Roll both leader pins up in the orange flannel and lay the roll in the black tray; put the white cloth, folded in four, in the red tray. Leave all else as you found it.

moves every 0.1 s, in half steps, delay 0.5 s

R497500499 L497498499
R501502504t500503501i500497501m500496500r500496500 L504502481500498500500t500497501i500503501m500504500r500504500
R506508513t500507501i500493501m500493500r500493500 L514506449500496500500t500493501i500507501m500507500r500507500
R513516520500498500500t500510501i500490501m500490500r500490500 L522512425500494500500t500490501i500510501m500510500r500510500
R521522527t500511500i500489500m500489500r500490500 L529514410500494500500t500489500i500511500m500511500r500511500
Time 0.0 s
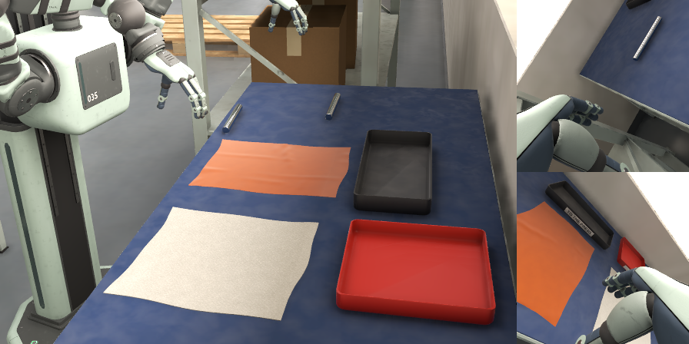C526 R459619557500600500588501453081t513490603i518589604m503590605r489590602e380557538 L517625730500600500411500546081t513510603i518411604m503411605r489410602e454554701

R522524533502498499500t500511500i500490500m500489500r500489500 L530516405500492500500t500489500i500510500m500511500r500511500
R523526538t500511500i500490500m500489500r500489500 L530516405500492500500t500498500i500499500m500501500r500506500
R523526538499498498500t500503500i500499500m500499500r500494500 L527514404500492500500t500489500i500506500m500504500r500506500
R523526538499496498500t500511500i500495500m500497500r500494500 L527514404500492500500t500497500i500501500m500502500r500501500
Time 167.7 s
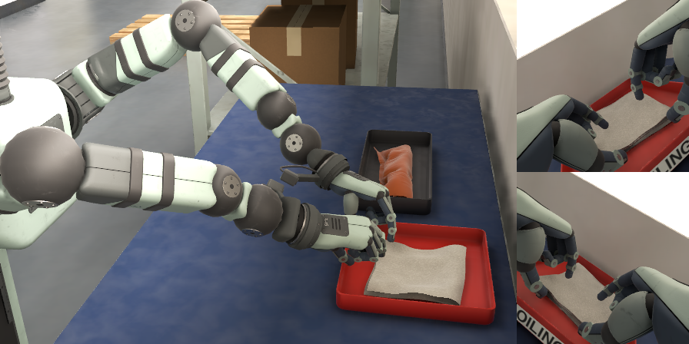C526 R533643459536588531593467485022t513516605i513563605m505537562r492534555e434581418 L541645479517587454411534530021t513484605i513437605m506463562r492466556e468574551

R475474485493500512500 L468452546518502509500e463466520
L476464536516500509500e474478515
L487480521e488488503
Le499498498
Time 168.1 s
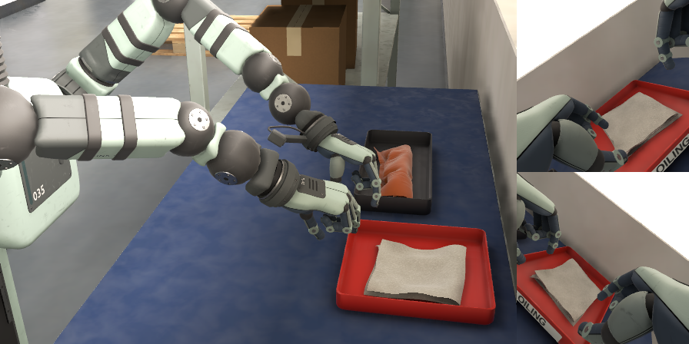C526 R520627452521595522598481489022t513516605i513563605m505537562r492534555e423568417 L534632488511593465409523535021t513484605i513437605m506463562r492466556e458561556

hold
R497498502
hold
hold
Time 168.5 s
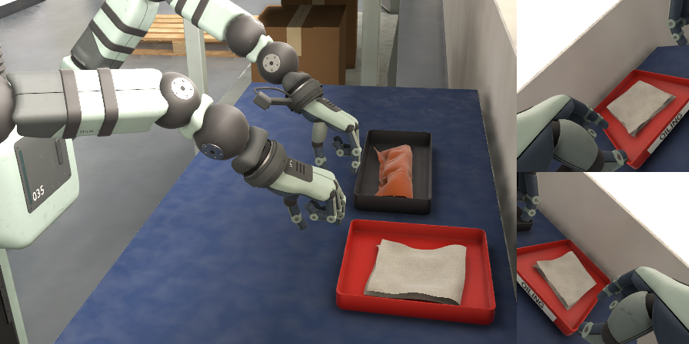C526 R517624450516597519598486489022t513516605i513563605m505537562r492534555e421565417 L529624496505597475408514537021t513484605i513437605m506463562r492466556e451555559

hold
hold
hold
hold
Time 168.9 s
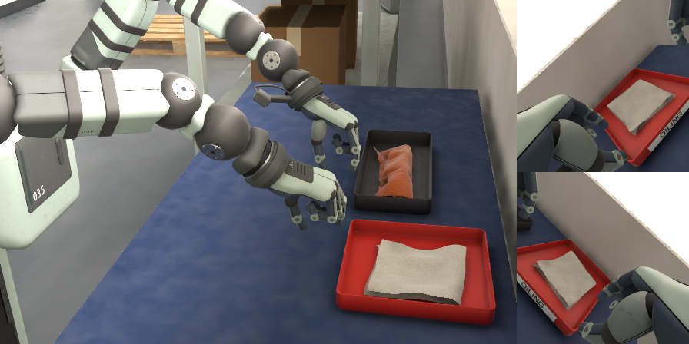C526 R517624450516597519598486489022t513516605i513563605m505537562r492534555e421565417 L529624496505597475408514537021t513484605i513437605m506463562r492466556e451555559

hold
hold
hold
hold
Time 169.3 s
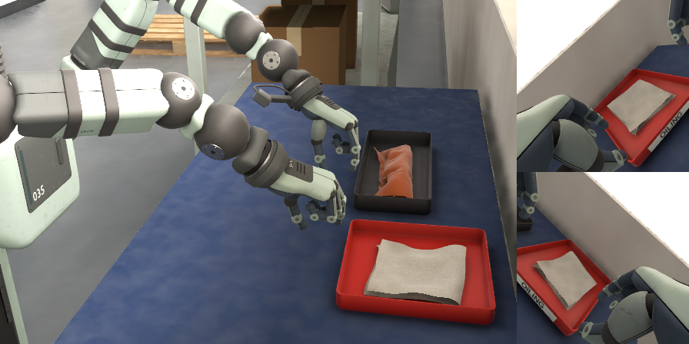C526 R517624450516597519598486489022t513516605i513563605m505537562r492534555e421565417 L529624496505597475408514537021t513484605i513437605m506463562r492466556e451555559

hold
hold
hold
hold
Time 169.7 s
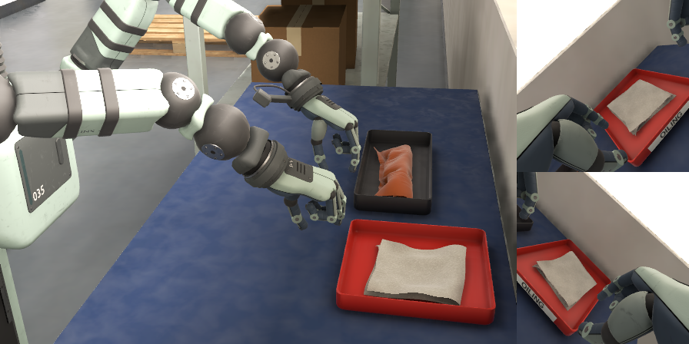C526 R517624450516597519598486489022t513516605i513563605m505537562r492534555e421565417 L529624496505597475408514537021t513484605i513437605m506463562r492466556e451555559

done
